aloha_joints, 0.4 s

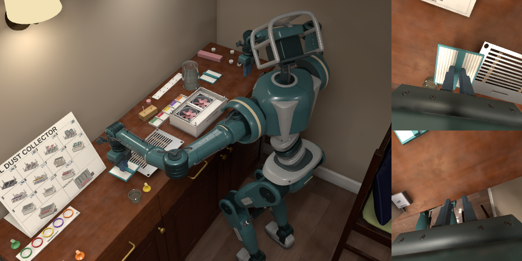R joints 98 58 -99 112 -87 86 -130, 425 -250 91, 0 0 -100, 6 -100 0, 25. L joints 72 91 -74 85 90 -88 10, 360 592 80, 0 1 -100, 28 -96 -1, 13. Torso joints 376. Base. Camera -692 1093 1359, 54 -47 -70, -68 -73 -4
[1.263, 1.595, -1.299, 1.491, 1.571, -1.531, 0.177, 0.12, 1.702, 1.005, -1.721, 1.950, -1.520, 1.506, -2.267, 0.23, 0.376, 0.000, 0.000, 0.000]

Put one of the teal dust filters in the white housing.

[1.278, 1.528, -1.229, 1.745, 1.567, -1.623, 0.470, 0.00, 1.702, 1.005, -1.721, 1.949, -1.520, 1.506, -2.267, 0.23, 0.376, 0.000, 0.000, 0.000]
